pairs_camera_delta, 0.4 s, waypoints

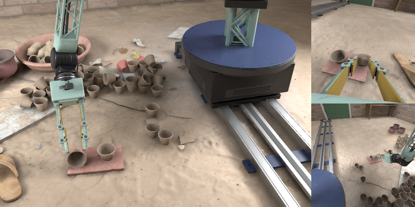R -291 150 1261, 18 95 -24, -97 14 -20, 47. Base. Camera 920, 0 -82 -58

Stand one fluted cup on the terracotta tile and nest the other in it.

position x=+2 y=-9 z=-14 rotation rx=+5.8 ry=+0.2 rz=-2.3 grip=+43 | base forward=+0 left=+0 turn_left=+0.0
